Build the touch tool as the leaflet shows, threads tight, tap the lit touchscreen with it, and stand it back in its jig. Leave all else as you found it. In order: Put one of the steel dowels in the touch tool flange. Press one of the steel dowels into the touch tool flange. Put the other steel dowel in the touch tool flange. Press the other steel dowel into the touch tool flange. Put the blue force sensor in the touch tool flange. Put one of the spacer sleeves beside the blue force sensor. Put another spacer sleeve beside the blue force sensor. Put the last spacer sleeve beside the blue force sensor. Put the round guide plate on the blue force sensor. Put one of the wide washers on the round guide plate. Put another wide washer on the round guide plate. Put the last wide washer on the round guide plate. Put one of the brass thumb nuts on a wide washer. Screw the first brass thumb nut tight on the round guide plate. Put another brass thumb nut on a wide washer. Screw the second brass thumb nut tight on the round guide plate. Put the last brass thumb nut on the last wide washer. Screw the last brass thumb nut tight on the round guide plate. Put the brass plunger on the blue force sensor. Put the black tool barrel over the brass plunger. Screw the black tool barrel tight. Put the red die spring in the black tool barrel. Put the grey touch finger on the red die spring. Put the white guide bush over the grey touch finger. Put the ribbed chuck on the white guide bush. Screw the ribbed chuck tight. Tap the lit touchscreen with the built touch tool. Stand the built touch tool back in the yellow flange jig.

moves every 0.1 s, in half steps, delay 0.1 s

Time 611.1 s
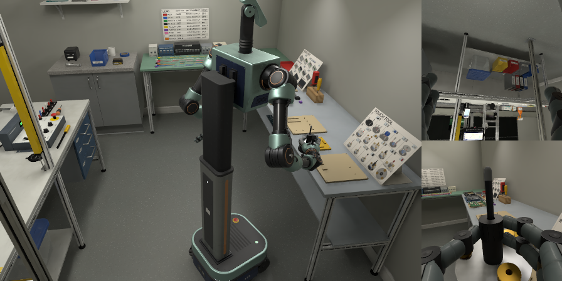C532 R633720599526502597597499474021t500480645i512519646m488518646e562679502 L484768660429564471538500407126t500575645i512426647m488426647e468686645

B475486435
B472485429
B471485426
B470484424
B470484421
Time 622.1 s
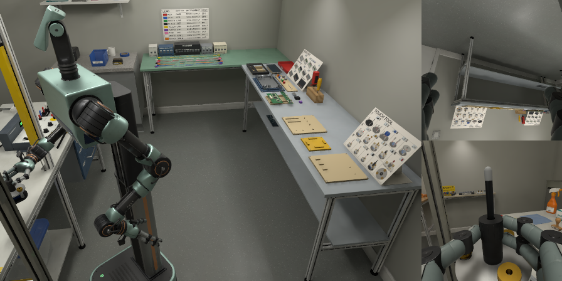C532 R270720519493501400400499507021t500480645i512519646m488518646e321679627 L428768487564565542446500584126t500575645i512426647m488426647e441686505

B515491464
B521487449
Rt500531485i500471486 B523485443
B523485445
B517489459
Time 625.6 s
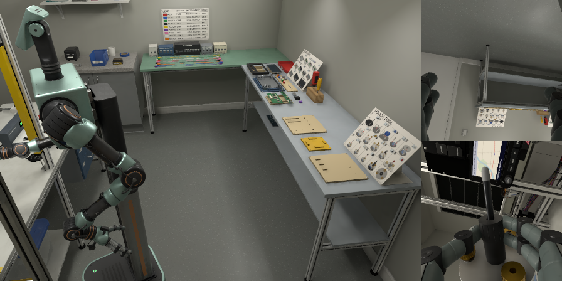C532 R207700537413493451484598515021t500481645i512519646m488520646e324695610 L402768476571564528464500593126t500575645i512426647m488426647e419686490

R430462501489472482500
R434466501488476481500
R439468500484480478500
R436468501479482476500
R441470501474486476500
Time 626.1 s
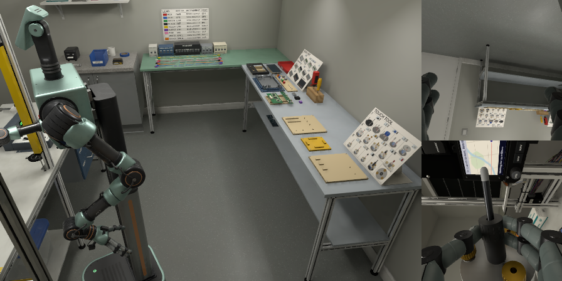C532 R190692537426501433499600502021t500481645i512519646m488520646e298688621 L402768476571564528464500593126t500575645i512426647m488426647e419686490

R457476502476490483500
R478484501483496488500
R496490501
hold
R506494500496500499500
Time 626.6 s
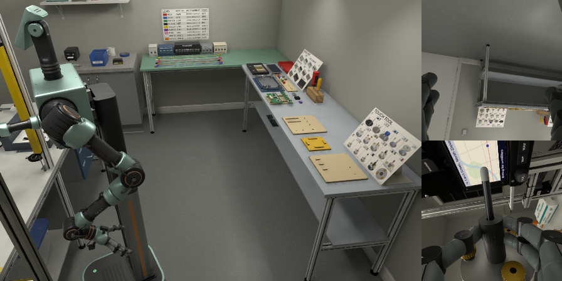C532 R183689537429500430508599491021t500481645i512519646m488520646e292687620 L402768476571564528464500593126t500575645i512426647m488426647e419686490

hold
hold
hold
hold
hold
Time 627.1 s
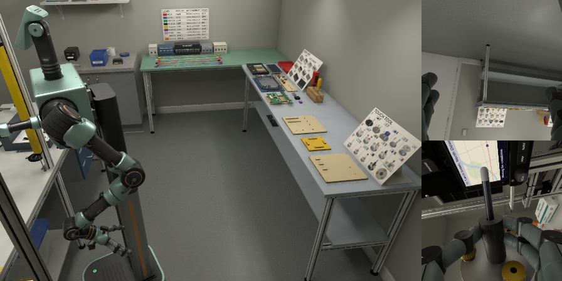C532 R183689537429499430509599490021t500481645i512519646m488520646e292687620 L402768476571564528464500593126t500575645i512426647m488426647e419686490

R506492500
R509492499
hold
R504494499
hold
hold
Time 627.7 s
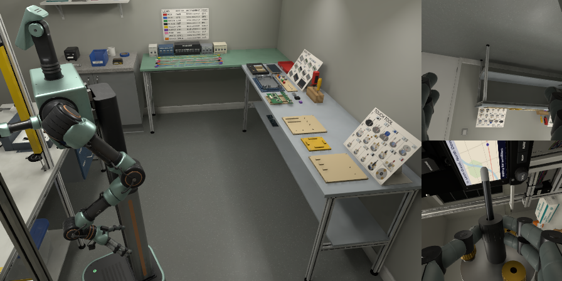C532 R183689537429499430509599490021t500481645i512519646m488520646e292687620 L402768476571564528464500593126t500575645i512426647m488426647e419686490

Rt500529486i500471485m500470486
R503494499497496497500
R496492499497486497500
R486488497498472499500
R474486495498458499500
R468482493498448499500
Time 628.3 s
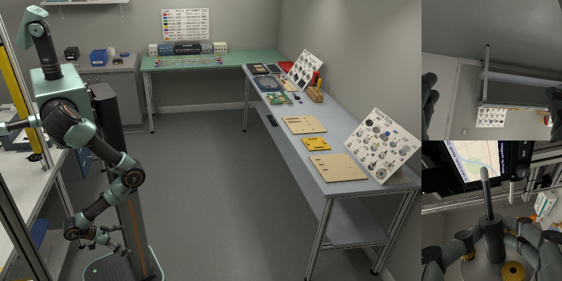C532 R181688536439500421510599492021t500481645i512519646m488520646e285684620 L402768476571564528464500593126t500575645i512426647m488426647e419686490

R467482493498444499500
R469484491498448499500
R473484493499454497500
R481484493499462497500
R489486494501476498500
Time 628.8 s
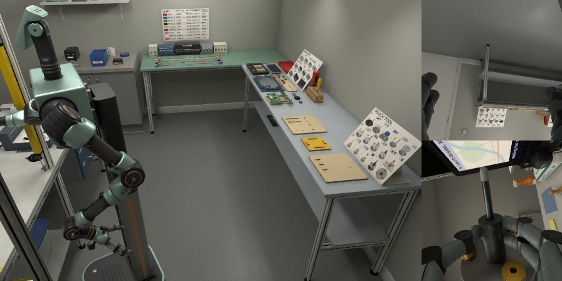C532 R173686534480499402513599496021t500481645i512519646m488520646e261676603 L402768476571564528464500593126t500575645i512426647m488426647e419686490

R492488497
R494492500
R493492502498500499500
R490494503
R491494501499500497500
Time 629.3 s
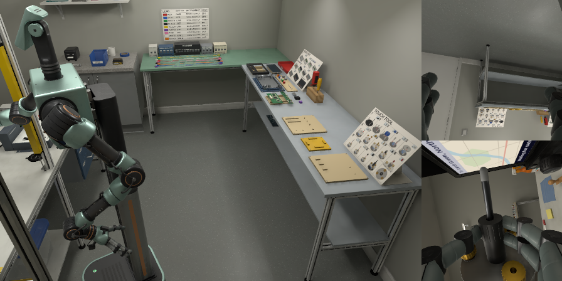C532 R170685534487499401512599497021t500481645i512519646m488520646e256672597 L402768476571564528464500593126t500575645i512426647m488426647e419686490

hold
hold
hold
hold
hold
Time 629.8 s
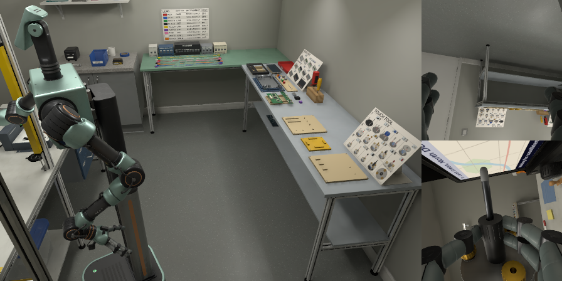C532 R169685534487499401513599497021t500481645i512519646m488520646e255671597 L402768476571564528464500593126t500575645i512426647m488426647e419686490

hold
hold
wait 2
R504492499
R502494501
hold
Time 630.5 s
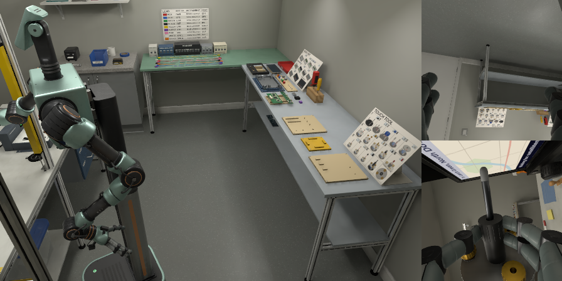C532 R168685534487499401513599497021t500481645i512519646m488520646e254671597 L402768476571564528464500593126t500575645i512426647m488426647e419686490

hold
hold
hold
R504494499
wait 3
R503494499
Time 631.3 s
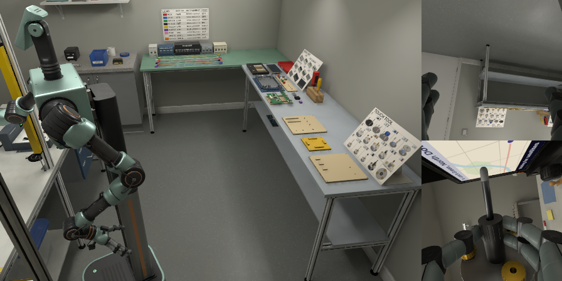C532 R168685534487499401513599497021t500481645i512519646m488520646e254671596 L402768476571564528464500593126t500575645i512426647m488426647e419686490

R502494501
hold
R504492499
hold
R504492499501500498500
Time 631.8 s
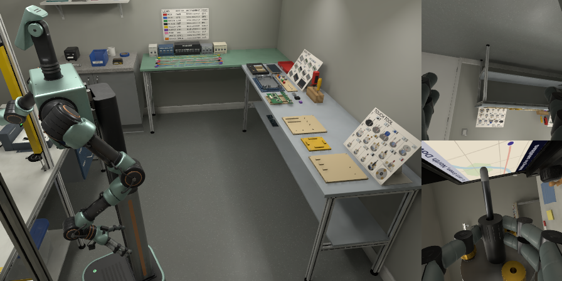C532 R168685534487499401513599497021t500481645i512518646m488520646e254670596 L402768476571564528464500593126t500575645i512426647m488426647e419686490

hold
hold
hold
R503494499
hold
hold
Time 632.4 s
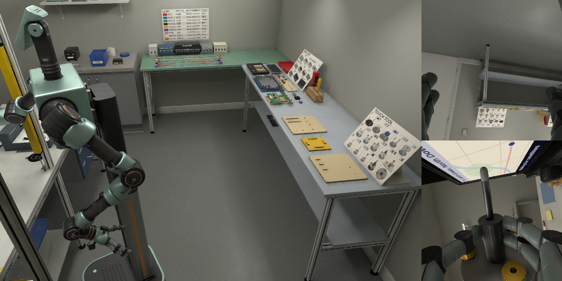C532 R167685534487500401513599498021t500481645i512518646m488520646e253670596 L402768476571564528464500593126t500575645i512426647m488426647e419686490

hold
R502494501
R500494500
R499494502
R500494500
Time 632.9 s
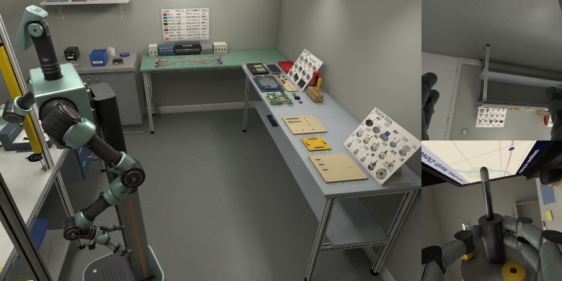C532 R167685535487500401513599498021t500481645i512518646m488520646e252669595 L402768476571564528464500593126t500575645i512426647m488426647e419686490

hold
hold
hold
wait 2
R507492498
R510492497501500498500
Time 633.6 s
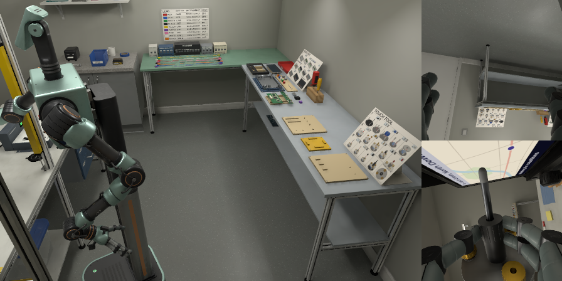C532 R167685535487500401513599498021t500481645i512518646m488520646e252669595 L402768476571564528464500593126t500575645i512426647m488426647e419686490

R514492496508500503500
R516494495515498512500
R523492489529500525500
R532490481541502535500
R540490476545506541500
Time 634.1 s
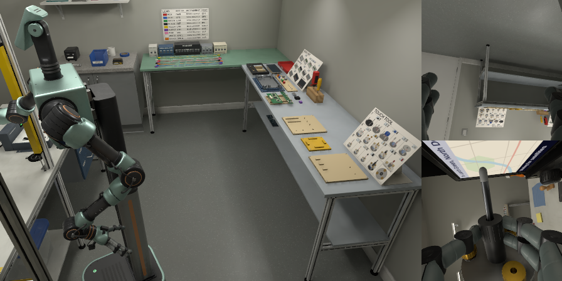C532 R169686533486514402499599514021t500481645i512518646m488520646e258673602 L402768476571564528464500593126t500575645i512426647m488426647e419686490

R543488475542510544500
R550490471538514549500
R557492471533518552500
R564500475523522550500
R568504486513522547500
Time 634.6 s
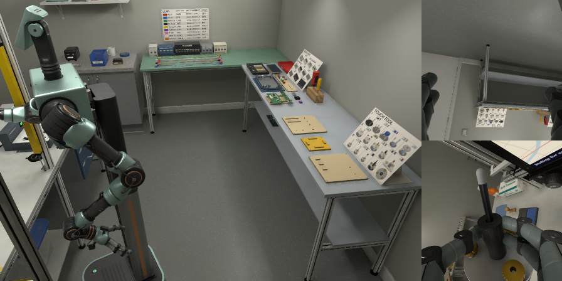C532 R180686527462536415464579550021t500481645i512518646m488519646e274681614 L402768476571564528464500593126t500575645i512426647m488426647e419686490

R576516501508522543500
R586528515506524542500
R589536524502522537500
R592538528495520532500
R590538527490520530500
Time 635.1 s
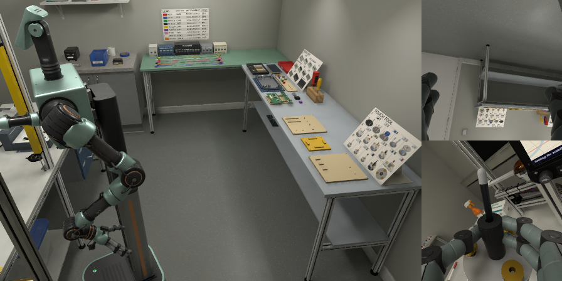C532 R199694530434523428451559564021t500480645i512518646m488519646e302687624 L402768476571564528464500593126t500575645i512426647m488426647e419686490

R586538526486520527500
R578532520488518521500
R563524513490514516500i500473487
R555518506491510514500
R555522506493506514500
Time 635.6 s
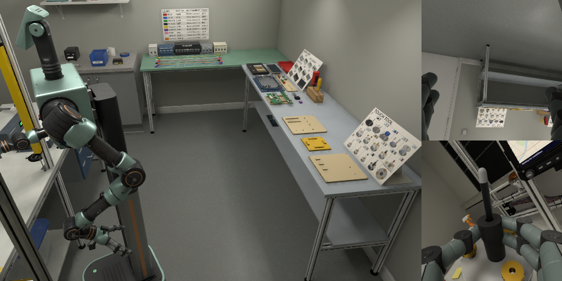C532 R219703536421501439449555567021t500480645i512518646m488518646e329690617 L402768476571564528464500593126t500575645i512426647m488426647e418685490

R569532507500498519500
R583534505508488526500
R587534507521472532500
R580530507528458535500
R568526506533450535500
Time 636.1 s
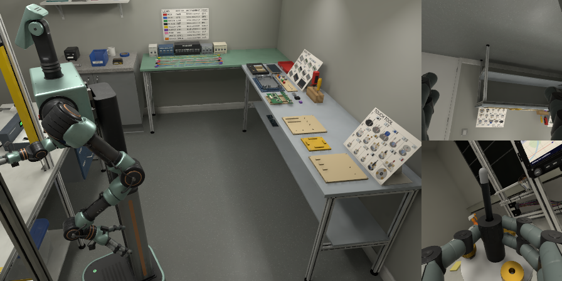C532 R237712537430492429432536564021t500480645i512518646m488518646e339685621 L402768475571565528464499593126t500575645i512426647m488426647e418685490

R557524507531448532500
R551522505528446529500
R543516504524454523500
R532508500516466516500
R521504501509478510500
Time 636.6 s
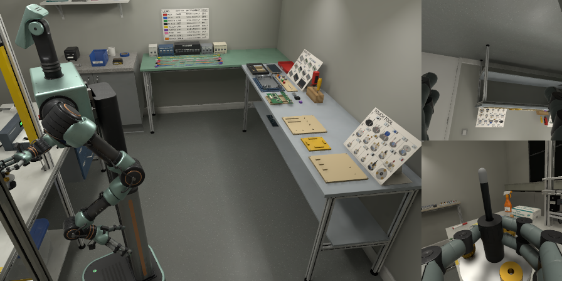C532 R252719538467500406406504533021t500480645i512518646m488518645e328680633 L402768476571564528464500593126t500575645i512426647m488426647e418685490

R511498499t500531485m500473488
hold
R501496498499500502500
hold
hold
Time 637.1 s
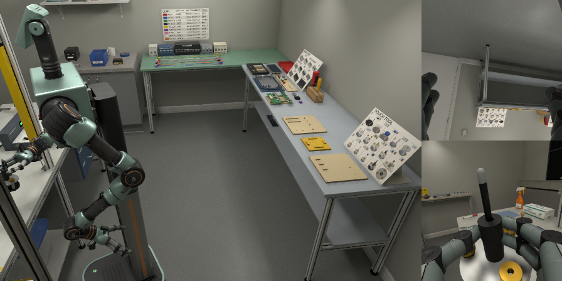C532 R254720538473502404404500527021t500480645i512518646m488518645e327680633 L402768476571564528464500593126t500575645i512426647m488426647e418685490

hold
hold
R498496499499500502500
hold
hold
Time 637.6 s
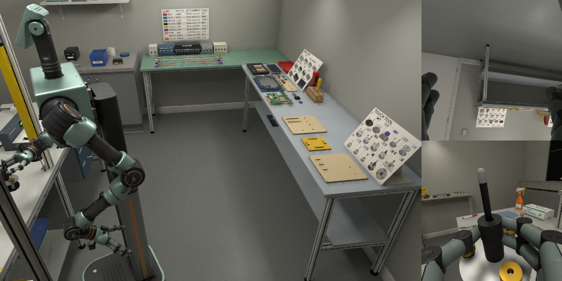C532 R254720538473501404404499527021t500480645i512518646m488518645e326680633 L402768476571565528464500593126t500575645i512426647m488426647e418685490

hold
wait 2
B498499496
B494498488
B488495478
B482493468
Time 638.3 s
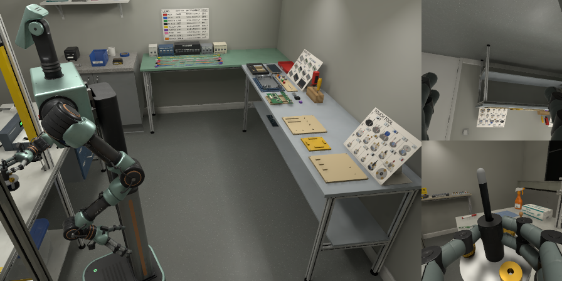C532 R255720543470502405405499530021t500480645i512518646m488518645e331680636 L401768476572564526466499594126t500575645i512426647m488426647e418685490

B477491458
B472490449
B468489441
B463488433
B460487427
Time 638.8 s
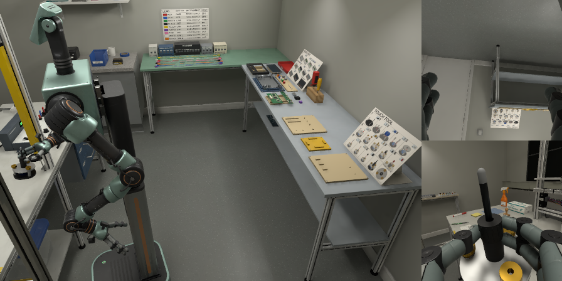C532 R269720574453501412412499547021t500480645i512518646m488518645e361680651 L400768481576564512485500599126t500575645i512426647m488426647e419685491

B458486422
B457486420
B454486416
B453485415
B453485414
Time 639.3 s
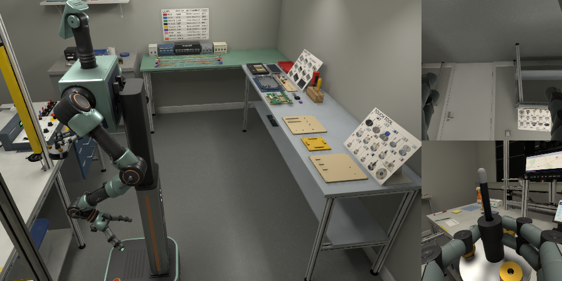C532 R297720612432501427427500568021t500480645i512518646m488518645e412680662 L399768487576564492511500599126t500575645i512426647m488426647e421685492

B455486418
B455486419
B459486424
Rt500532484m500474488 B461487428
B465489435
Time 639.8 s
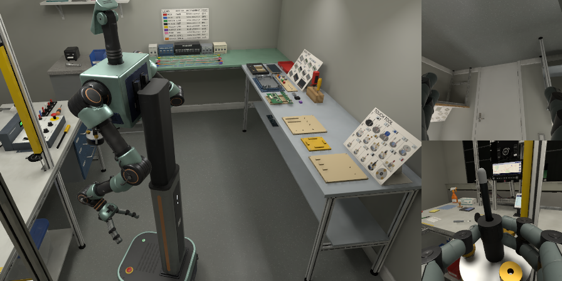C532 R343720645412501452452499588021t500480645i512518646m488518645e461680659 L402768495570565469541500591126t500575645i512426647m488426647e423685493

B470490444
B473490450
B479492461
B484494471
B490496480
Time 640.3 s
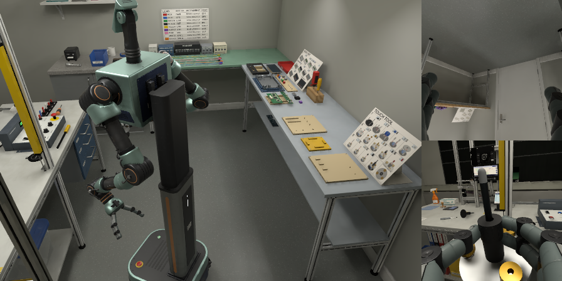C532 R369719655406501466466499594021t500480645i512518646m488518645e489680650 L404768498564565458555500584126t500575645i512426647m488426647e424685493

B495498490
B499498495
B500495492
B501491484
B501486475
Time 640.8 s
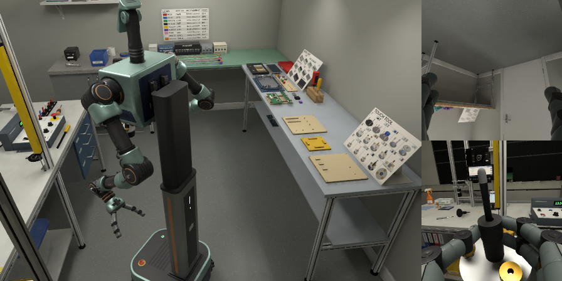C532 R374719658405501470470499595021t500480645i512518646m488518645e494680649 L402768499562564456558499581126t500575645i512426647m488426647e423685495

B501481467
B501477460
B501473453
B500470447
B500466440
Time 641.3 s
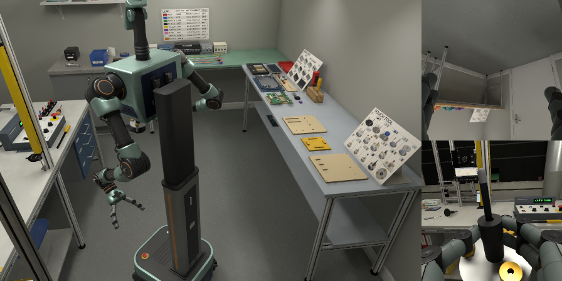C532 R392720675401501483483499599021t500480645i512518646m488518645e512680650 L399768514556564448569500573126t500575645i512426647m488426647e418685508

B500464435
B500461430
B500458425
B500456422
B500454417
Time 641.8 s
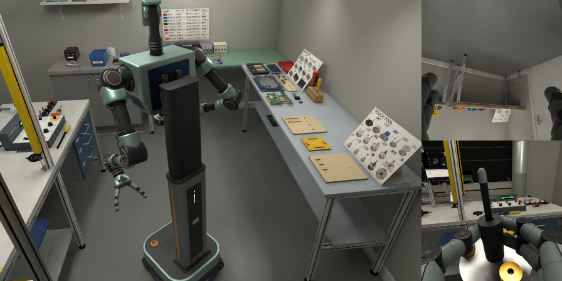C532 R429720699400501508508499600021t500480645i512518646m488518645e540680644 L396768541541564435585500553126t500575645i512426647m488426647e413685530

B500452414
B499452413
Rt500532483m500475489 B499451413
B499451412
B500451412
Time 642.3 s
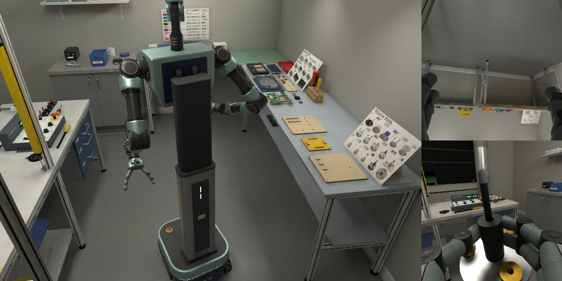C532 R483720714408501538538499592021t500480645i512518646m488518645e572680628 L403768574519564426597500525126t500575645i512426647m488426647e416685559

B500452414
B500453415
B499453416
B499456421
B500457425
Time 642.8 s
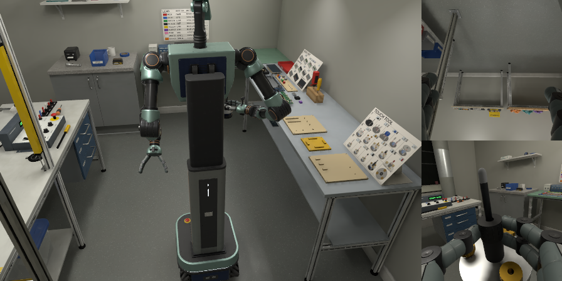C532 R538720712424501564564499576021t500480645i512518646m488518645e596680604 L419768603496564424600500494126t500575645i512426647m488426647e427685584

B501461430
B500463434
B500467440
B501470447
B501474453
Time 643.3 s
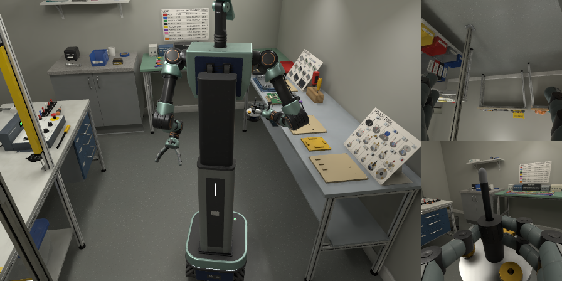C532 R582720698443501582582499557021t500480645i512518646m488518645e609680581 L439768623476564427595500469126t500575645i512426647m488426647e440685601

B501478460
R496496501 B500482468
B501486475
B500490482
B500495491
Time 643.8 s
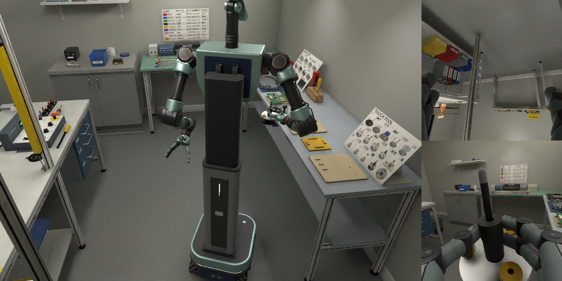C532 R598720689452501587587499548021t500480645i512518646m488518645e613680569 L449768629469564430591500459126t500575645i512426647m488426647e447685608

hold
hold
hold
hold
hold
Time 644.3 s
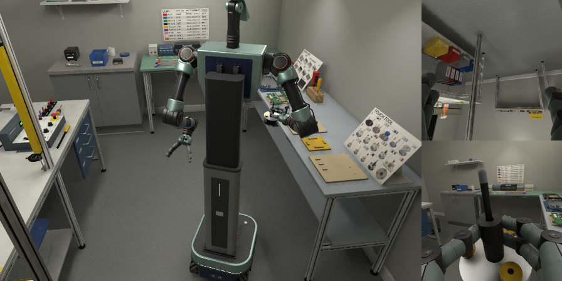C532 R599720688452501588588499548021t500480645i512518646m488518645e613680569 L449768629468565430591500458126t500575645i512426647m488426647e448685608

hold
R510500495500506500500
R527504490499516502500
R551510482497530503500
R574516475497544503500i500474488m500475490
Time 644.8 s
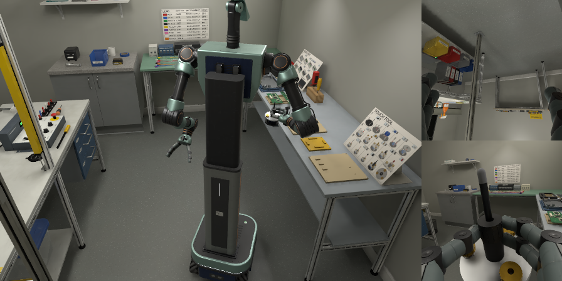C532 R603721687459502591591501541021t500480645i512518646m488518645e614677566 L449768629468564430591500458126t500575645i512426647m488426647e448685608

R593522471497554503500
R600526467494560504500
R602526469494562504500
R600526469494560504500
R601524471494560504500
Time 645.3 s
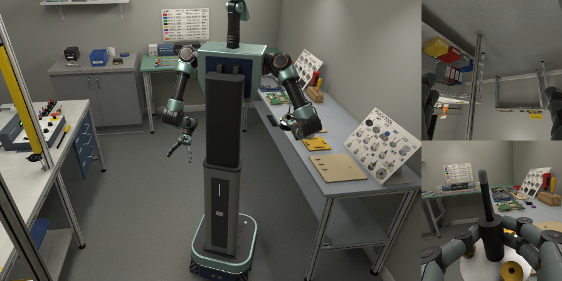C532 R629727680506506600600505494021t500480645i512518646m488518646e612674561 L449768629468565430591500458126t500575645i512426647m488426647e448685608

R598524473494560504500
R601524471494562504500
R605524471494564504500
R599526477494562504500
R581528486495554502500
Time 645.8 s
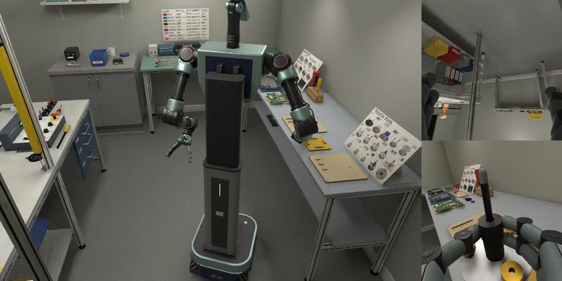C532 R658735672555513583582508444021t500481645i512518646m488518646e609679565 L449768629468565431591500458126t500575645i512426647m488426647e448685608

R560532493496540501500
R542536502
R528534505500506500500
R516526508
R507514505
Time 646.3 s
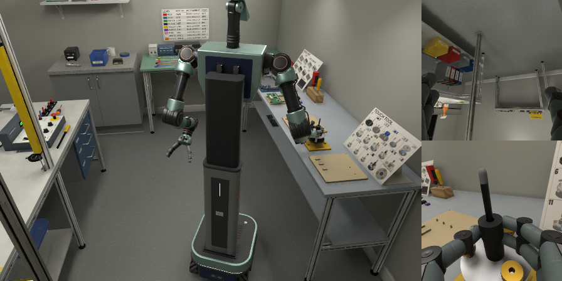C532 R671745671572516568568508427021t500481645i512518646m488518646e607686574 L449768629468565430591500458126t500575645i512426647m488426647e448685608

R499504502
hold
hold
hold
hold
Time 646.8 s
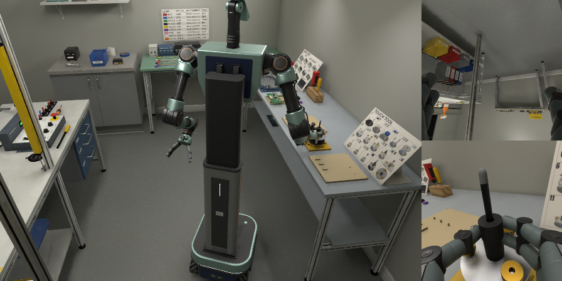C532 R672747671572516568568508427021t500481645i512518646m488518646e607687575 L449768629468564430591500458126t500575645i512426647m488426647e448685608

hold
R497494501497504503500
R497496501494506504500
R497500503494504504500
R496504501497502501500
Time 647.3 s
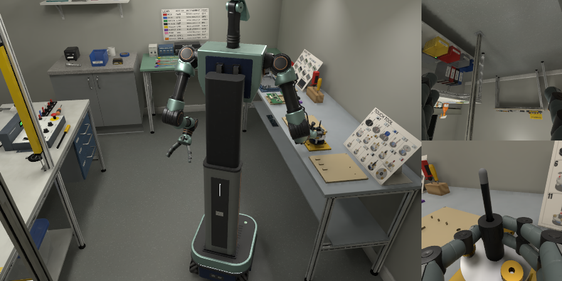C532 R672747672573520565565507425021t500481645i512518646m488518646e606687575 L449768629468564430591500458126t500575645i512426647m488426647e448685608

R496504501
R496506499
R498506499
R498506499
R498506499
